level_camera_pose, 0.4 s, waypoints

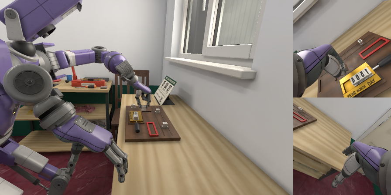R -105 264 298, 0 100 0, 100 0 6, 96, tips 15 -12 123, 21 106 124, 4 106 125, -13 107 122. L -5 285 805, 1 100 0, -100 1 -5, 8, tips 15 -31 124, 15 -63 125, 6 -44 64, -10 -42 58. Camera 372, 1 28 96, 100 -4 0
R474566325500600500600500506096t500500500i500500500m500500500r500500500 L499571451501600500400501495008t500500500i500500500m500500500r500500500

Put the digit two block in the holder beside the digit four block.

L488571455500600500401500488000t500494499i501506499r500501501
